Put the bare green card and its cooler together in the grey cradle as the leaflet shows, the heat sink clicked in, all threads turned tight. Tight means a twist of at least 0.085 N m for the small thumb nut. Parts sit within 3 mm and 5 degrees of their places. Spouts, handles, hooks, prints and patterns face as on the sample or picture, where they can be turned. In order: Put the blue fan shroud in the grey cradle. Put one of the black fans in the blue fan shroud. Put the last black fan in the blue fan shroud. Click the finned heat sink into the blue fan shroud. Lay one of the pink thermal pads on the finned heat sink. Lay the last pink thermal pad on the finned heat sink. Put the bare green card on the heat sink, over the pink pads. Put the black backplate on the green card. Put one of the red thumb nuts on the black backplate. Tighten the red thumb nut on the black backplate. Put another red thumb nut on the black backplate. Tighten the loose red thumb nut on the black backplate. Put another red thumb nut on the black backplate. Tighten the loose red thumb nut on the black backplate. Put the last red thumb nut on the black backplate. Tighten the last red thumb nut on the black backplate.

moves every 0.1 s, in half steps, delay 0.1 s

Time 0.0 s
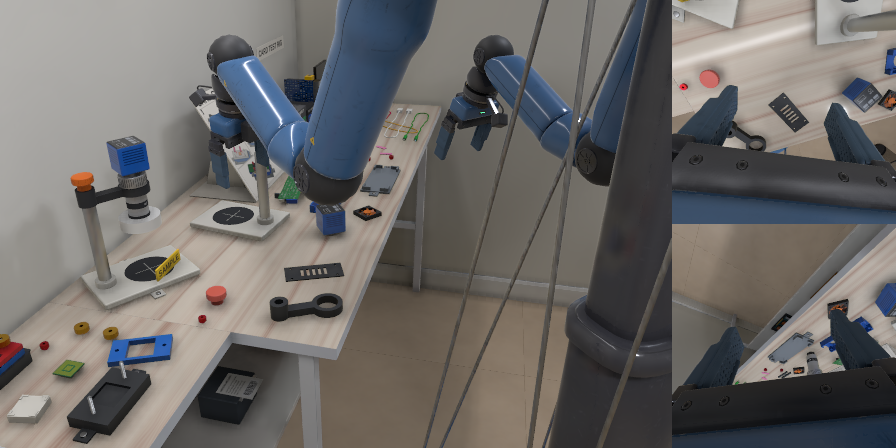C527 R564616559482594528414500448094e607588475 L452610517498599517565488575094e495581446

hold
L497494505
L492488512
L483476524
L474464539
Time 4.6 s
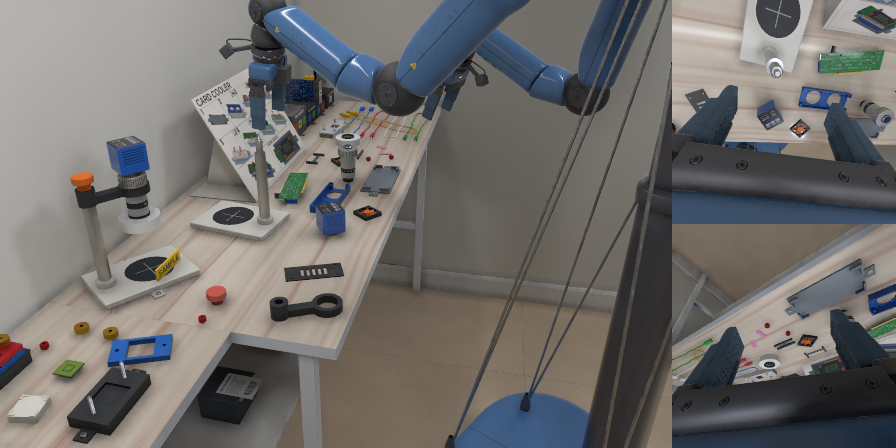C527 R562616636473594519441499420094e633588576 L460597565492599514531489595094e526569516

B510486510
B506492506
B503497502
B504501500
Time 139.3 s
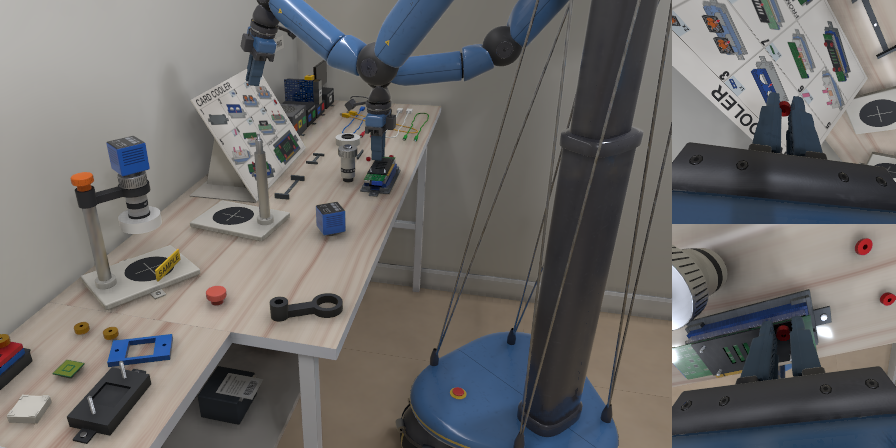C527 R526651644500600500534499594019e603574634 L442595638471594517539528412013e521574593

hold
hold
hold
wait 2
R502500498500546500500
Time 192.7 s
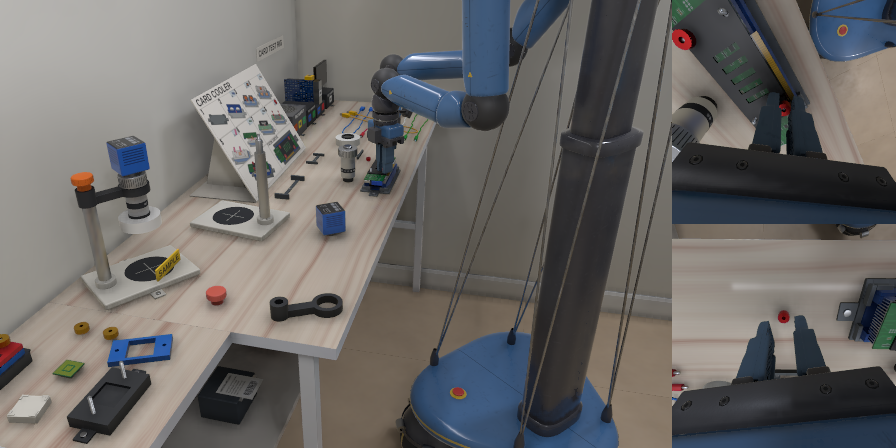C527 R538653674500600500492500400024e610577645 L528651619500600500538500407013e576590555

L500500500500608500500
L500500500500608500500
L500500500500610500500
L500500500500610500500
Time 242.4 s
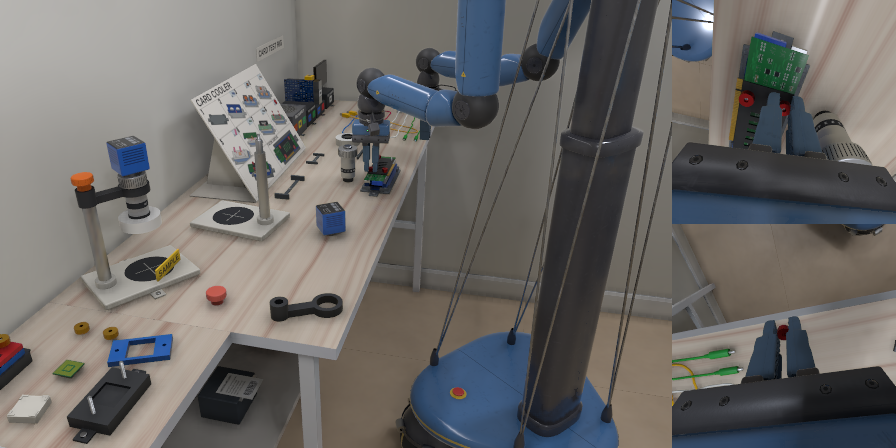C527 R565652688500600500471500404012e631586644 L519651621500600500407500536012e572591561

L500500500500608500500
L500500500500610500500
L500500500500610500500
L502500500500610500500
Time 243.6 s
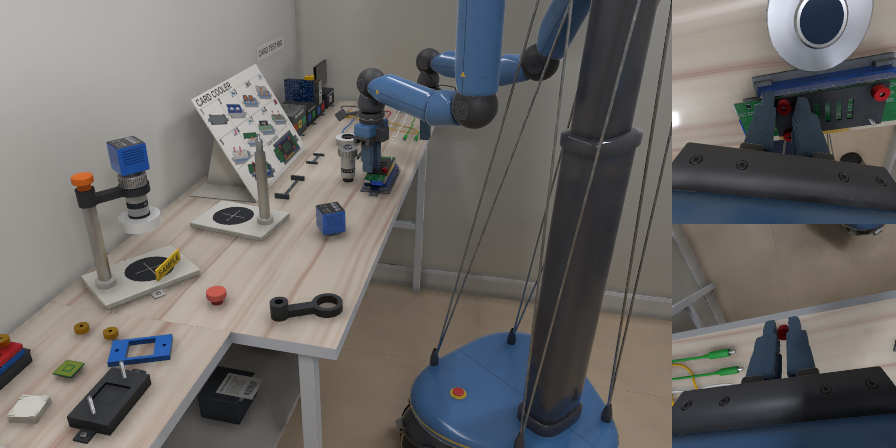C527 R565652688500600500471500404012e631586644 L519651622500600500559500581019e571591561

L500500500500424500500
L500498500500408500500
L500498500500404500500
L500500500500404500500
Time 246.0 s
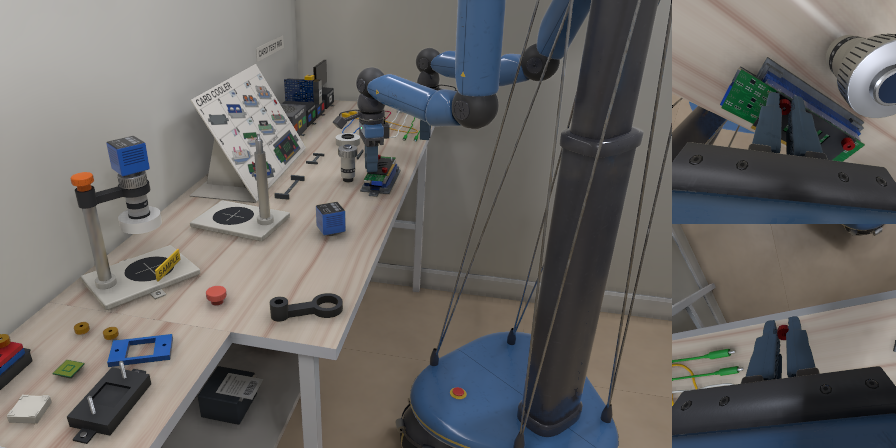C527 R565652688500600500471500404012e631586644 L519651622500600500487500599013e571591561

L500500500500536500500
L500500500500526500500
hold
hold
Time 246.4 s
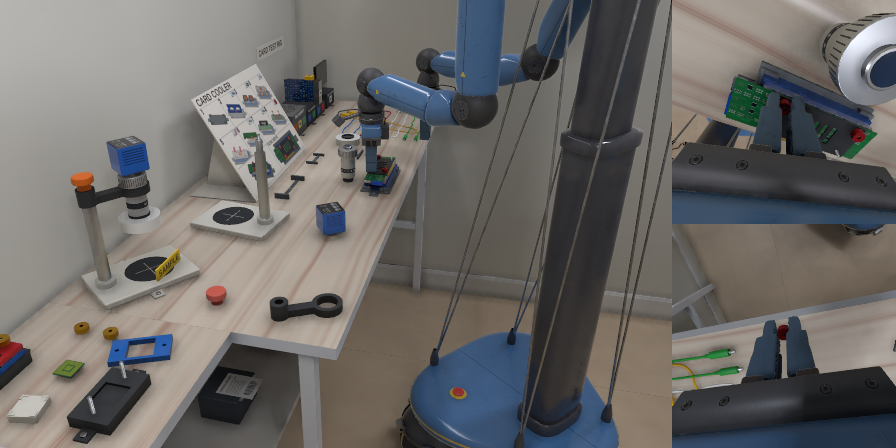C527 R565652688500600500471500404012e631586644 L519651621500600500505500600012e571591561

L500500500500500500510
L500500500500500500508
hold
hold
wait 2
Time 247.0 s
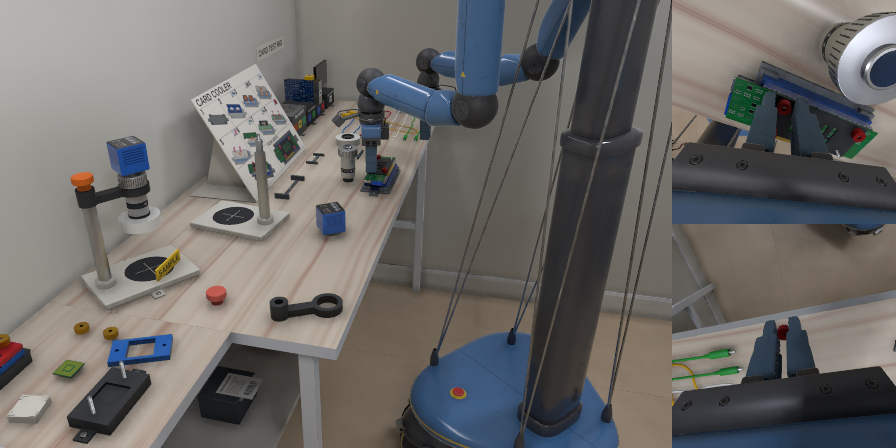C527 R565652688500600500471500404012e631586644 L519651622500600500505500600020e571591561

R500498498
R494494491500496500500 L500494500
R487488480500492500500 L500486500
R475482462500486500500 L500476500
R466480446500480500500 L498466498500500502500
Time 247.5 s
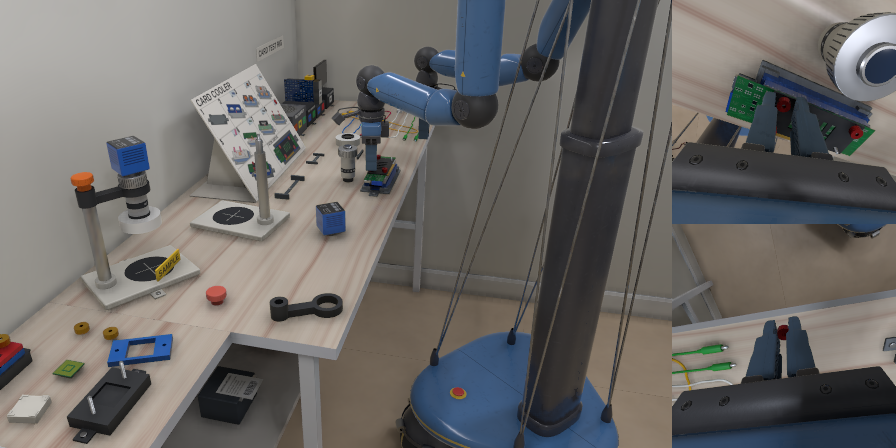C527 R562650683500600500477500403012e630586643 L519648622500600500505500600020e571591561

R456480432500474500500 L490454500503498503500
R450480421500470500500 L480448500506494507500
R446484416500470500500 L466446502509490512500
R446488414498470500500 L451448501514488515500
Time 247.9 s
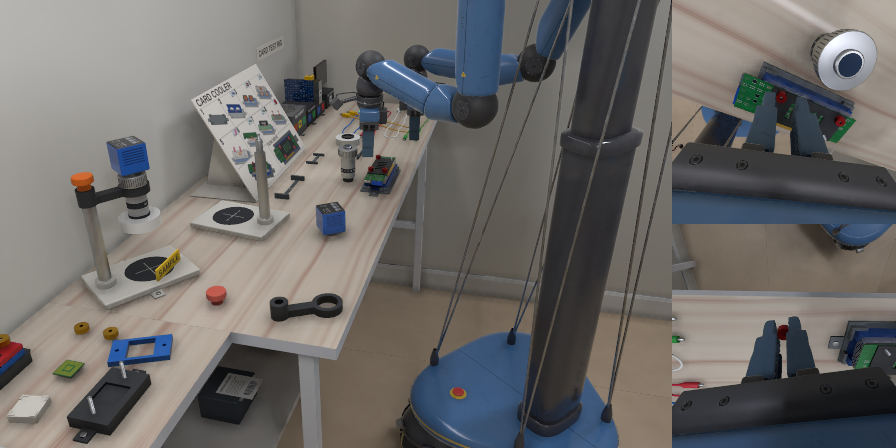C527 R551646667500600501498501400012e626585638 L515637622494600504501496600020e572591561

R446492414498470500500 L437454502516486519500
R447494418500470500500 L427460504519484520500
R453498426500474500500 L431468503518484518500
R459502437498478500500 L439478501516488515500
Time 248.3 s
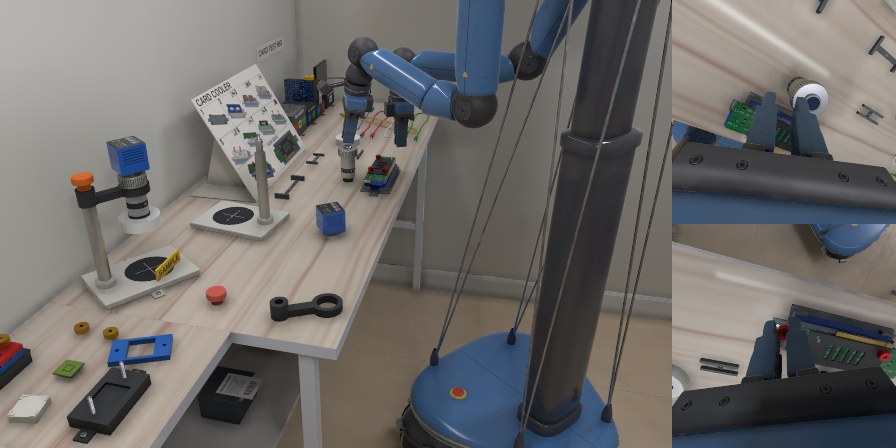C527 R540645648500600501521501402012e618583634 L500628622479596516491482598020e571591563

R472506455498484500500 L455488502510492510500
R482506473500490500500 L474494502506494507500
R492502490500494502500 L488498501
hold
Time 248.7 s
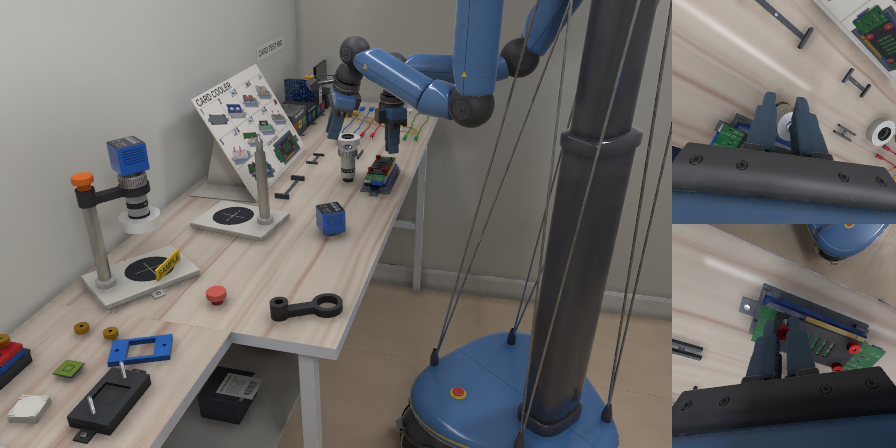C527 R535646641500600500530500405012e614581632 L493626622473594520487476596020e570591564

R502500500
hold
hold
R500502500
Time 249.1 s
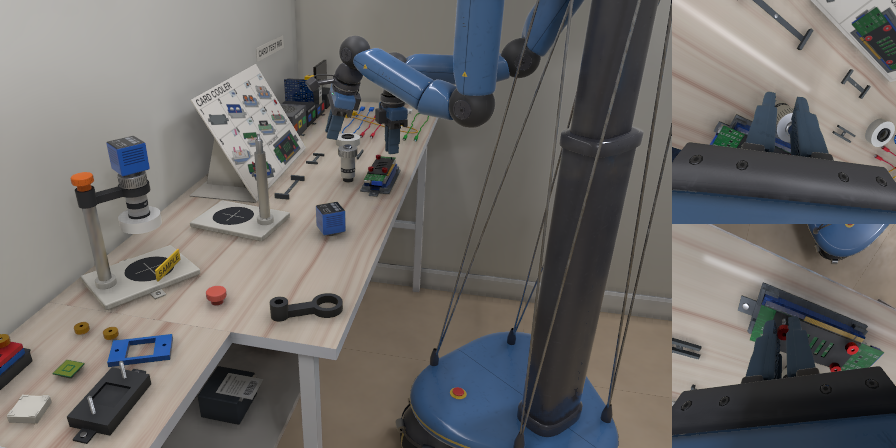C527 R535646641500600500530500404012e614581632 L493626622473594520487476596020e570591564

R500504500
R500508502
R500510502
R502512500
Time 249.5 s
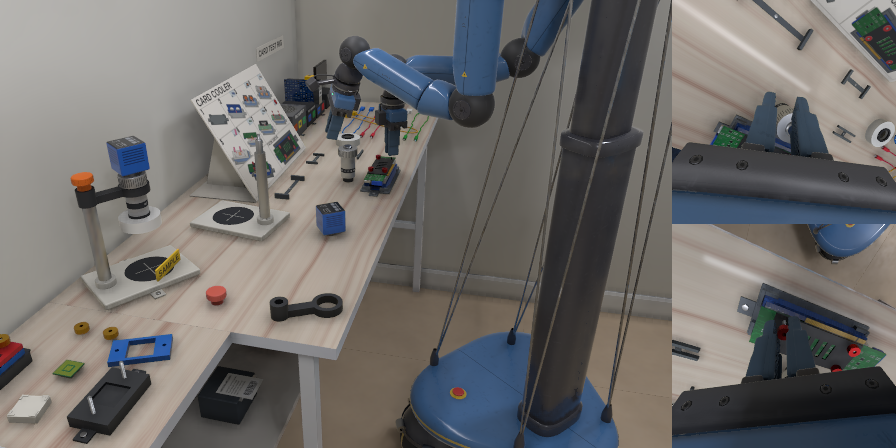C527 R535648642500600500530500404012e614581632 L493626622473594520487476596020e570591564

R502514500
R500512500
R500510500
R500506500
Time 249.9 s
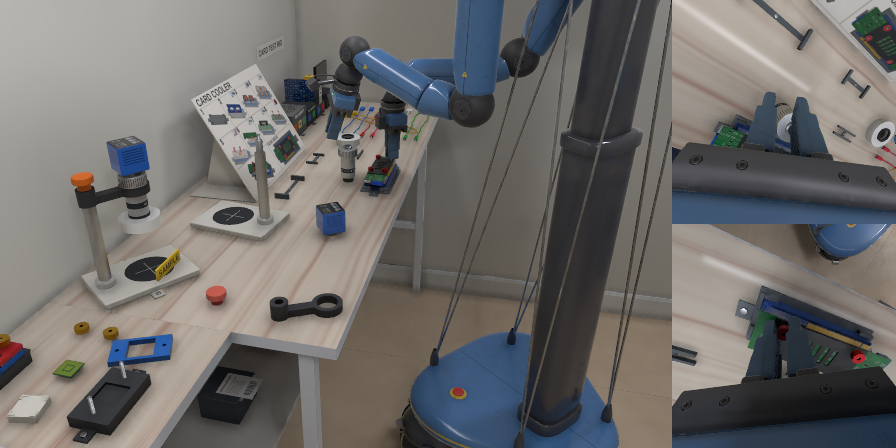C527 R535650642500600500530500404012e614581632 L493626622473594520487476596020e570591564

R500504500
hold
hold
hold
R500504500500548500500
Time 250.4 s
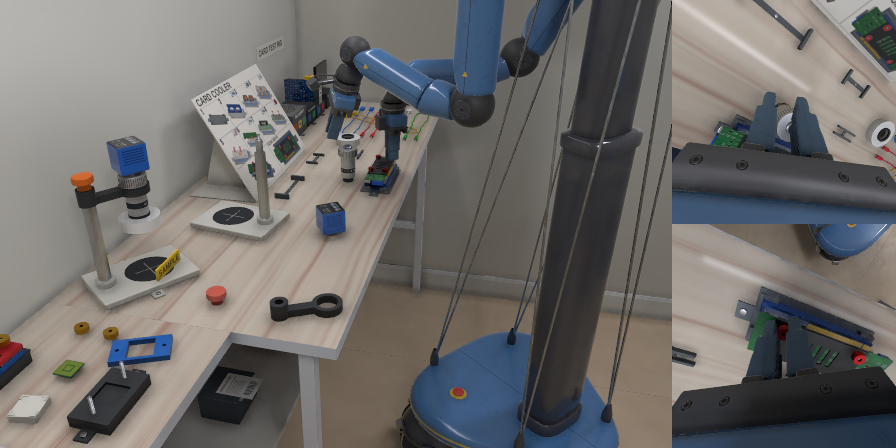C527 R535650642500600500530500404012e614581632 L493626622473594520487476596020e570591564

R500504500500594500500
R500504500500608500500
R500504500500608500500
R500504500500610500500
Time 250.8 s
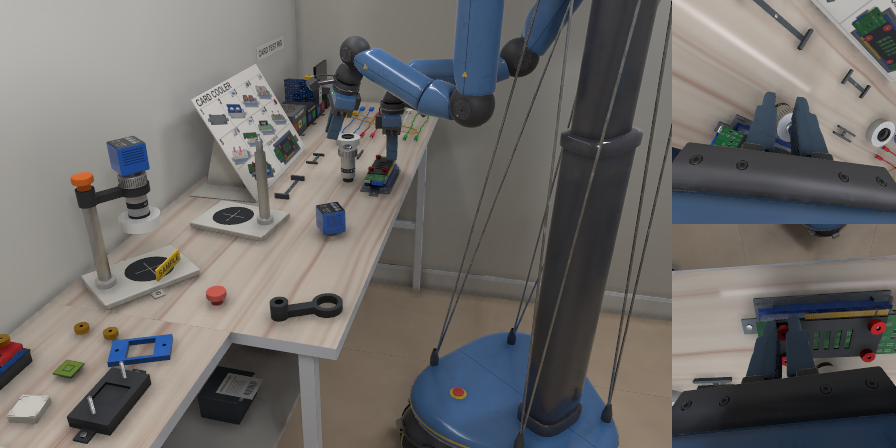C527 R535650642500600500465500406012e613581632 L493626622473594520487476596020e570591564

R500504500500610500500
R500504500500610500500
R500504500500610500500
R500504500500610500500
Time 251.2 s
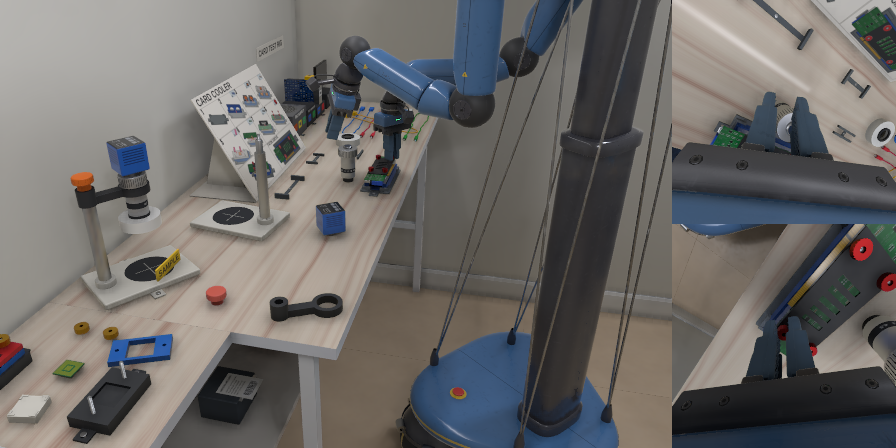C527 R535650641500600500407500463012e613580632 L493626622473594520487476596020e570591564

R500504500500610500500
R500504502500610500500
R500504502502610500500
R502504500502610500500
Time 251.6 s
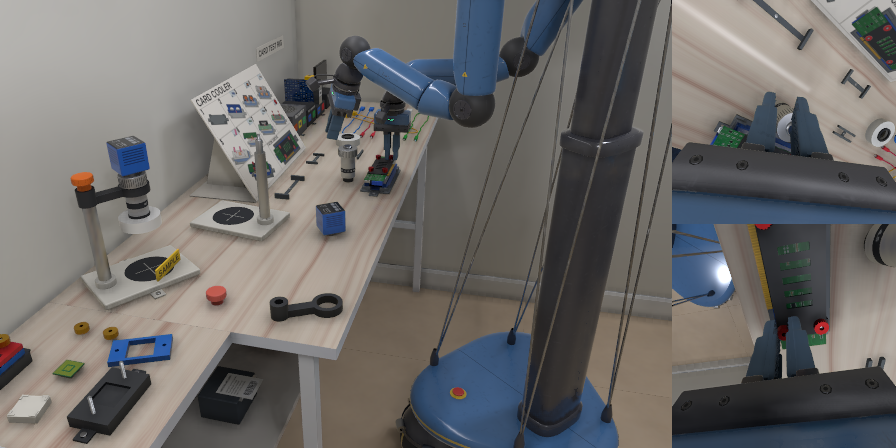C527 R535650642500600500410500544012e613580632 L493626622473594520487476596020e570591564

R502504500500610500500
R502504500500610500500
R502504500500604500510
R502504500500564500507
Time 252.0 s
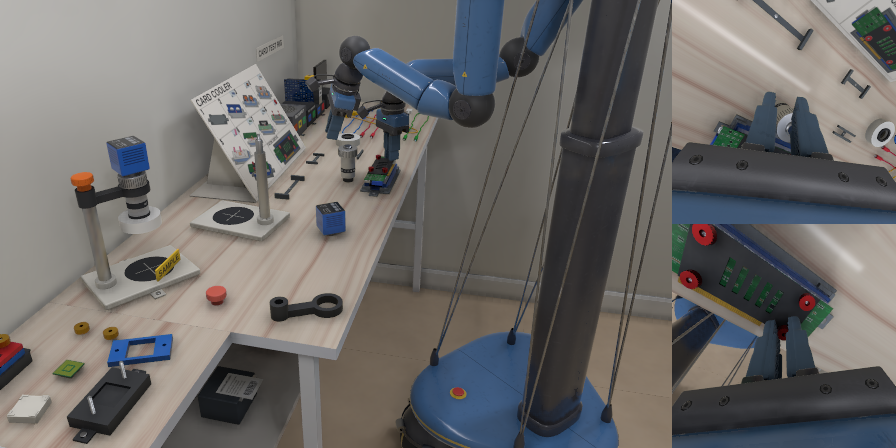C527 R535650642500600500472500596012e614581632 L493626622473594520487476596020e570591564

R502504500500522500500
hold
R500500500500492500500
R500500500500454500500
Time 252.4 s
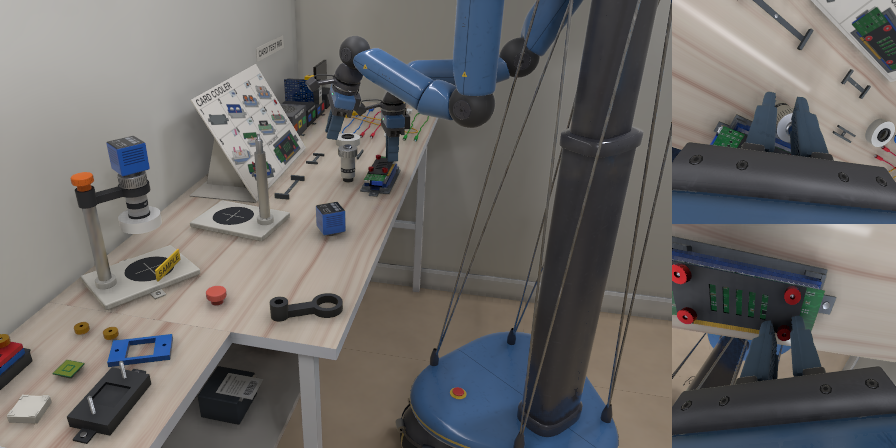C527 R535651642500600500487500599019e614581632 L493626622473594520487476596020e570591564

R500500500500414500500
R500498500500396500500
R500498500500390500500
R500500500500390500500
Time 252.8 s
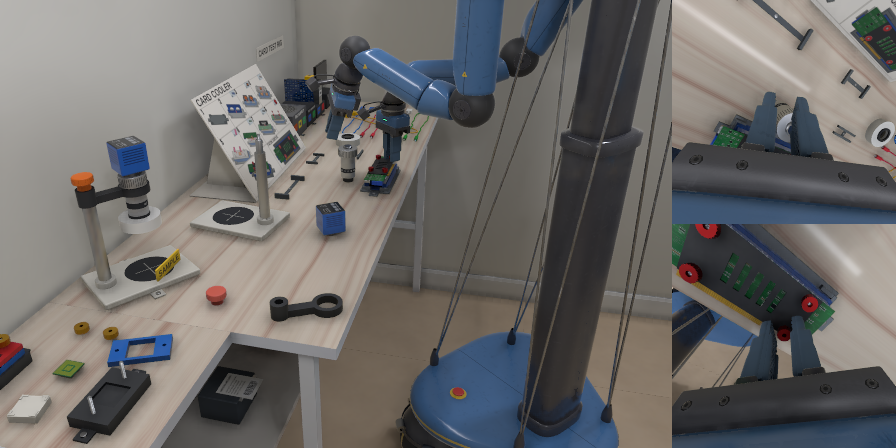C527 R535651642500600500431500573019e614581632 L493626622473594520487476596020e570591564

R500500500500392500500
R500500500500392500500
R500500500500392500500
R500500500500392500500
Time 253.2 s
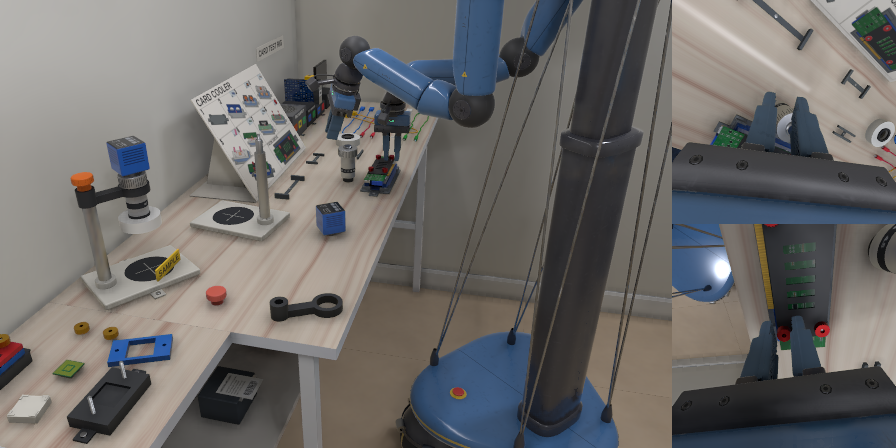C527 R535651642500600500400500498019e614581632 L493626622473594520487476596020e570591564

R500498500500390500500
R500498500500390500500
R500500500500392498500
R500500500500392498500
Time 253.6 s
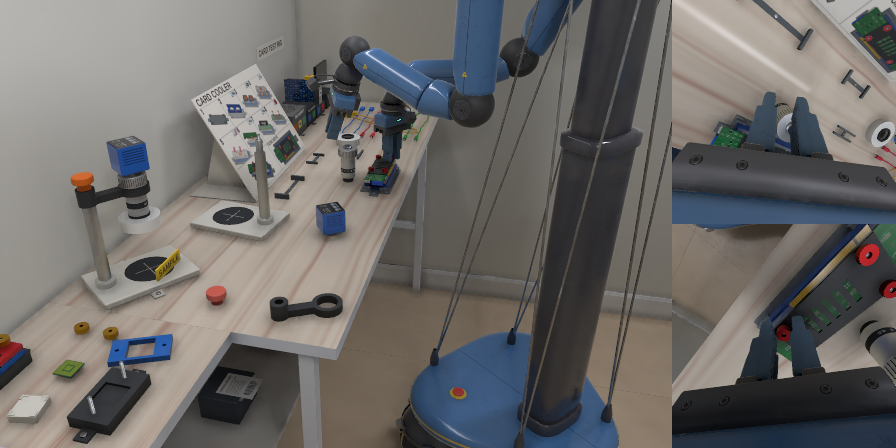C527 R535651642500600500435500424019e613580632 L493626622473594520487476596020e570591564

R500500500500390500500
R500500500500390500500
R502498500500392500500
R502498500500392500500
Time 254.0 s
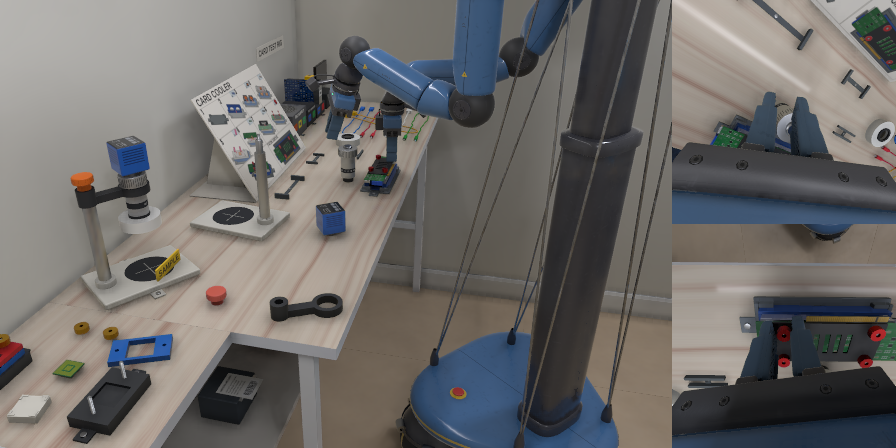C527 R535651642500600500513500401019e613581632 L493626622473594520487476596020e570591564

R500500500500392500500
R500500500500392500500
R500500500500390500500
R500500500500390500500
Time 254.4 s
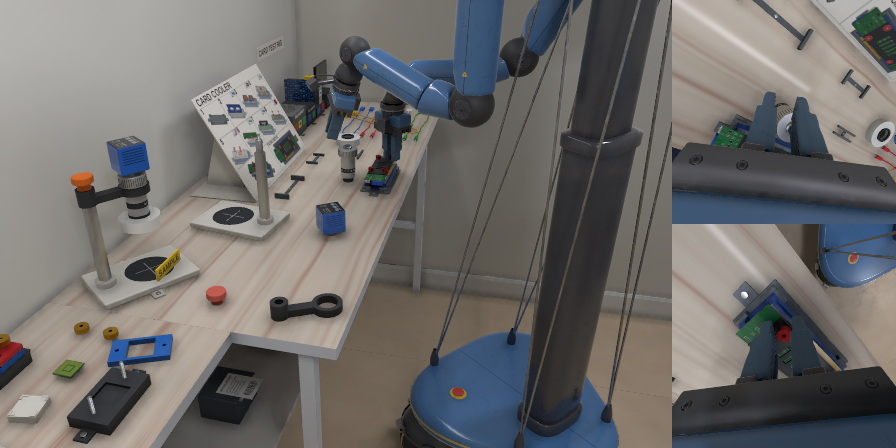C527 R535651642500600500582500442019e614581632 L493626622473594520487476596020e570591564

R500500500500392500500
R500498500500392500500
R500498500500392500500
R500500500500392500500
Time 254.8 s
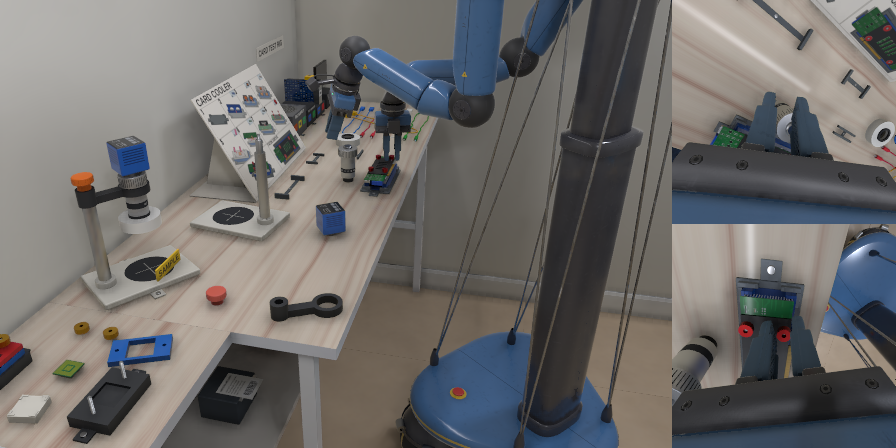C527 R535651642500600500597500522019e614581632 L493626622473594520487476596020e570591564

R500500500500392500500
R500500500500390500500
R500500498500398500500
R502500498500438500500
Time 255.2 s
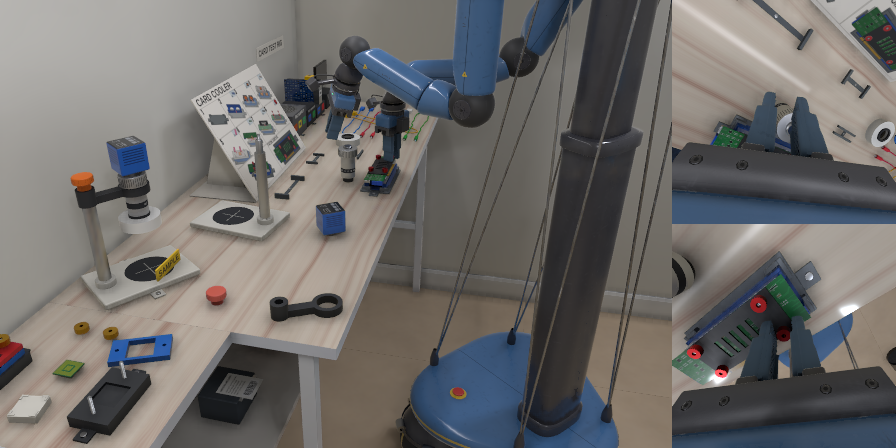C527 R535651642500600500550500587019e613581632 L493626622473594520487476596020e570591564

R502498500500480500500
hold
R500500500500500500481
hold
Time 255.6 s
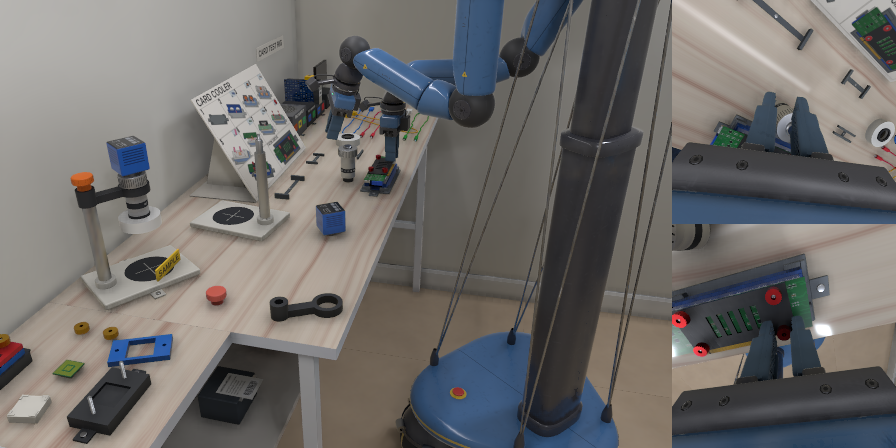C527 R535651642500600500533500594019e614581632 L493626622473594520487476596020e570591564

hold
hold
hold
hold
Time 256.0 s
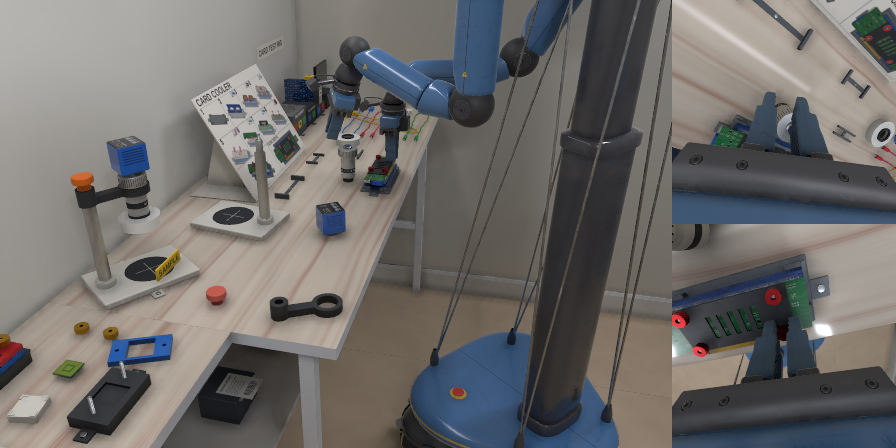C527 R535651641500600500533500594013e614581632 L493626622473594520487476596020e570591564

R500500500500546500500
R500500500500592500500
R500500500500608500500
R500500500500608500500
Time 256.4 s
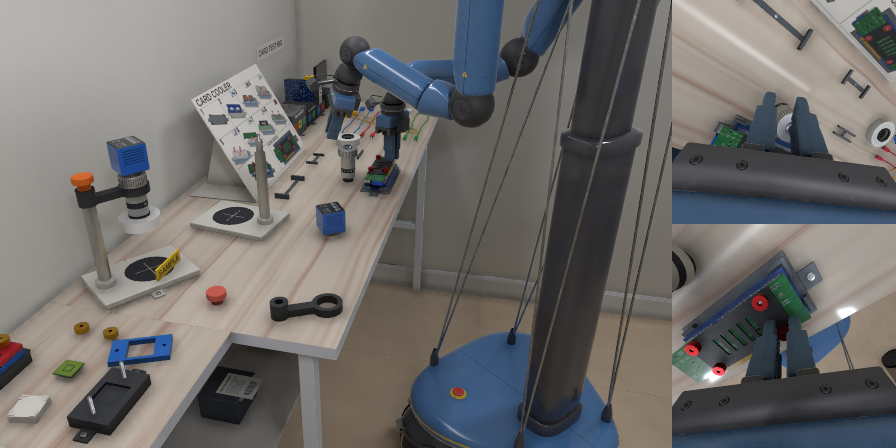C527 R535651641500600500578500563013e614581632 L493626622473594520487476596020e570591564

R500500500500608500500
R500500502500610500500
R500500502500610500500
R500500500500608500500
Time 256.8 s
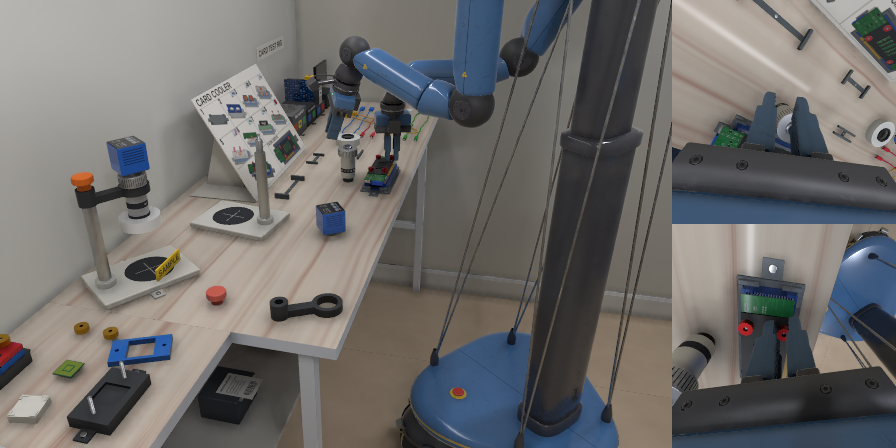C527 R535651642500600500599500484013e613581632 L493626622473594520487476596020e570591564

R500500500500608500500
R500500500500610500500
R502500500500610500500
R502500500500608500500
